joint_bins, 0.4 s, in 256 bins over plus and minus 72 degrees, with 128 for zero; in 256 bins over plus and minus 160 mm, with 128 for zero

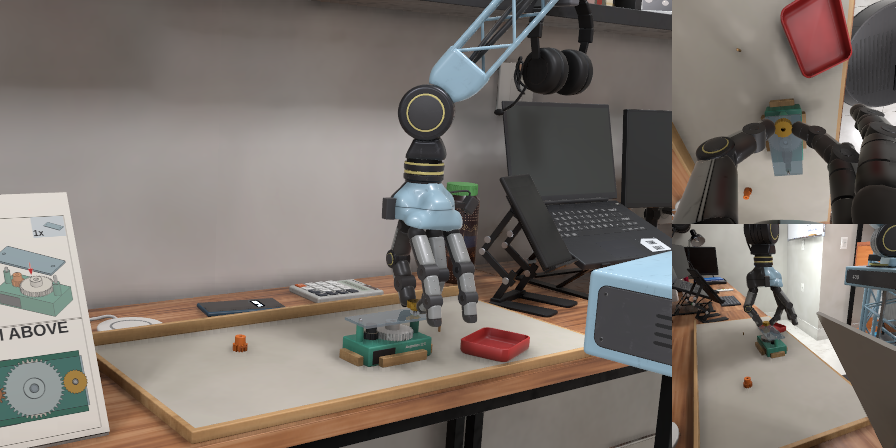R joints 43 41 45 121 -48 39 -126, 605 -65 102, -1 0 -100, -95 32 1, 21, tips 0 -24 176, 30 95 176, 0 20 177, -30 95 176. Torso joints 476. Base. Camera -203 962 422, 68 -71 -16, -72 -70 5

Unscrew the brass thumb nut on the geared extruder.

125 126 124 128 132 126 141 38 128 120 130 128 128 128 128 138 132 128 128 128 128 128 128 128
